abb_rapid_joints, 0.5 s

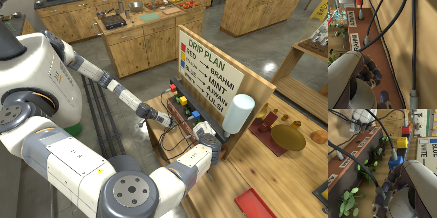R joints 93 55 -126 83 -13 28 35, 624 -271 243, 63 12 -77, -17 98 1, 2, tips 22 35 106, 18 59 108, 7 45 63, -10 43 55, -22 42 51. L joints 26 16 -70 79 -22 -37 6, 548 -12 46, 69 26 -67, -35 94 0, 12, tips 17 -28 107, 17 -66 108, 6 -44 74, -10 -40 65, -22 -40 58. Torso joints 924. Base. Camera 342 -554 885, 18 61 -77, 94 -34 -5
T_ROB_R: MoveAbsJ [92.8,54.6,-125.7,82.6,-12.6,28.4,35.4], vmax, fine, tool0;
T_ROB_R: g_MoveTo 1.9;
T_ROB_R: Set_thumb [21.5,34.9,106.5];
T_ROB_R: Set_index [18.2,58.5,108.0];
T_ROB_R: Set_middle [6.6,45.0,62.8];
T_ROB_R: Set_ring [-9.8,42.8,55.5];
T_ROB_R: Set_little [-21.8,42.0,50.6];
T_ROB_L: MoveAbsJ [26.4,15.8,-70.2,79.4,-22.4,-36.8,6.5], vmax, fine, tool0;
T_ROB_L: g_MoveTo 11.7;
T_ROB_L: Set_thumb [17.1,-28.2,107.0];
T_ROB_L: Set_index [17.5,-66.2,107.6];
T_ROB_L: Set_middle [6.2,-43.5,73.7];
T_ROB_L: Set_ring [-9.9,-39.7,65.2];
T_ROB_L: Set_little [-21.6,-39.8,57.8];
Set_torso [923.7];
Set_base [0.0,0.0,0.0];

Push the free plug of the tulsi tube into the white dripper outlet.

T_ROB_R: MoveAbsJ [92.3,53.9,-125.4,81.6,-12.3,28.5,35.2], vmax, fine, tool0;
T_ROB_R: g_MoveTo 0.0;
T_ROB_R: Set_thumb [22.1,61.8,86.4];
T_ROB_R: Set_index [25.3,31.3,86.9];
T_ROB_R: Set_middle [6.6,45.0,62.9];
T_ROB_R: Set_ring [-10.1,43.6,55.2];
T_ROB_R: Set_little [-21.2,41.1,51.3];
T_ROB_L: MoveAbsJ [19.5,7.8,-63.5,76.1,-37.8,-55.8,18.6], vmax, fine, tool0;
T_ROB_L: g_MoveTo 12.2;
T_ROB_L: Set_thumb [17.0,-28.4,107.4];
T_ROB_L: Set_index [17.4,-65.7,107.4];
T_ROB_L: Set_middle [6.3,-43.6,74.0];
T_ROB_L: Set_ring [-10.1,-39.9,65.3];
T_ROB_L: Set_little [-21.4,-39.8,58.7];
